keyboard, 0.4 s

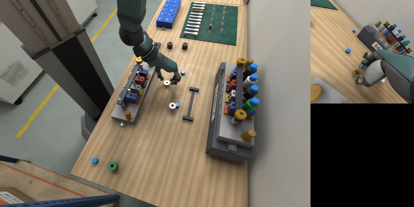R 25 489 404, 0 100 0, 96 0 -28, 29, tips 16 26 123, 21 67 124, 4 73 124. Base. Camera 524, -4 86 50, 100 5 0

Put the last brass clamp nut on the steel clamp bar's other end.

> f1 z13 thumb 0 -10 1 index 0 8 1 middle 0 3 1
